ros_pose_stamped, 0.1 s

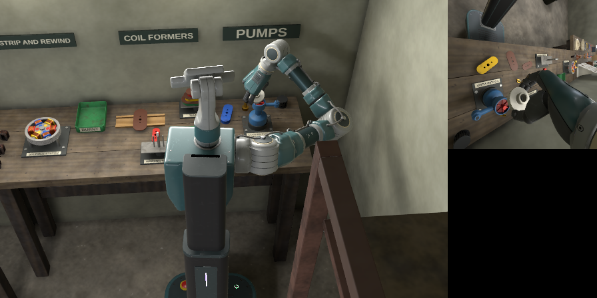R 491 -164 203, 47 0 -88, -65 68 -34, 52, tips 15 12 124, 23 79 125, 7 79 126, -10 43 56, -22 41 51. Base. Camera -1061 -72 1545, 69 1 -73, 3 -100 1
pose: {position: {x: 0.4915, y: -0.1637, z: 0.2033}, orientation: {x: -0.387, y: 0.890, z: -0.096, w: 0.221}}
gripper: {position: 0.0517}
thumb: {thumb_x: 0.0153, thumb_y: 0.0123, thumb_z: 0.1244}
index: {index_x: 0.0231, index_y: 0.0791, index_z: 0.1251}
middle: {middle_x: 0.0070, middle_y: 0.0788, middle_z: 0.1259}
ring: {ring_x: -0.0098, ring_y: 0.0430, ring_z: 0.0562}
little: {little_x: -0.0217, little_y: 0.0415, little_z: 0.0508}
base: {forward: 0.0000, left: 0.0000, turn_left: 0.000}

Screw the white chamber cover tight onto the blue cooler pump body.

pose: {position: {x: 0.4978, y: -0.1645, z: 0.1989}, orientation: {x: -0.390, y: 0.897, z: -0.083, w: 0.193}}
gripper: {position: 0.0371}
thumb: {thumb_x: 0.0172, thumb_y: 0.0394, thumb_z: 0.1192}
index: {index_x: 0.0215, index_y: 0.0652, index_z: 0.1231}
middle: {middle_x: 0.0070, middle_y: 0.0655, middle_z: 0.1229}
ring: {ring_x: -0.0100, ring_y: 0.0428, ring_z: 0.0561}
little: {little_x: -0.0212, little_y: 0.0411, little_z: 0.0509}
